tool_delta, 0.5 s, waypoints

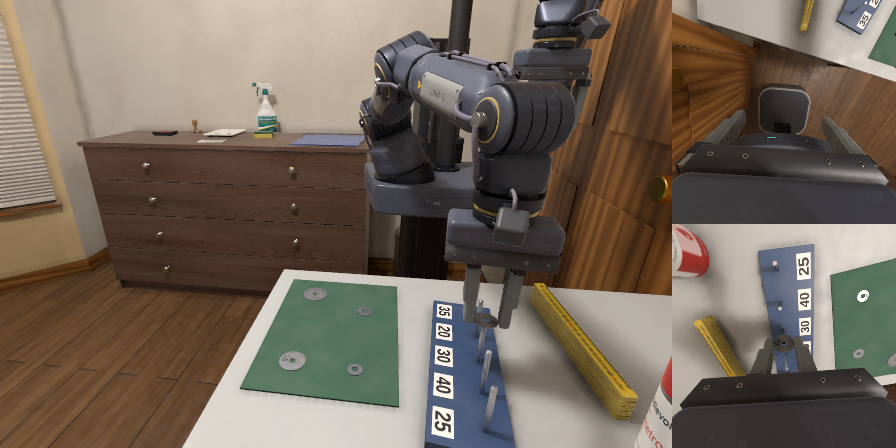R 179 261 366, 0 100 0, -96 0 28, 29. L 367 77 684, 0 100 0, -100 0 -4, 110. Camera 1149, 0 37 93, 100 0 0

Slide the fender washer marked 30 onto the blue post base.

R499500515501500500471 L500500499
